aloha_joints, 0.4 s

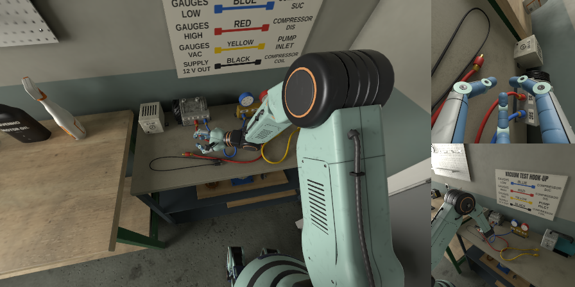R joints -14 37 116 -68 -49 77, 477 312 78, 30 81 -50, 88 -4 47, 26, tips 0 -21 146, 18 10 146, -18 11 146. Torso joints 278. Base. Camera 45 214 667, 58 3 -82, 6 -100 0
[-0.244, 0.638, 2.029, -1.189, -0.858, 1.351, 0.19, 0.000, -0.021, 0.146, 0.018, 0.010, 0.146, -0.018, 0.011, 0.146, 0.278, 0.000, 0.000, 0.000]

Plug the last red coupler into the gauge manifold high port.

[-0.197, 0.683, 1.896, -1.628, -0.932, 1.549, 0.18, 0.000, -0.021, 0.146, 0.019, 0.010, 0.146, -0.018, 0.011, 0.146, 0.278, 0.000, 0.000, 0.000]
